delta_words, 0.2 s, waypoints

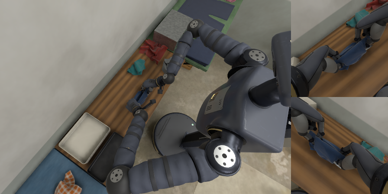R 60 853 381, -10 97 -22, -93 -2 36, 0, tips 17 44 123, 24 57 125, 6 54 124, -10 43 57, -22 42 52. L -7 847 284, 16 97 18, 68 2 -74, 0, tips 17 -42 123, 24 -55 125, 6 -49 122, -10 -43 57, -22 -41 52. Base. Camera 876, 6 92 38, 100 -7 0

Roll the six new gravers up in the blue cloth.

R away 1 open 2t498493502i500500501m501503501r500498505l501498505 L down 1 tipaway 0 open 3t498506501i500498500m500492503r500502505l501502507 B500500500
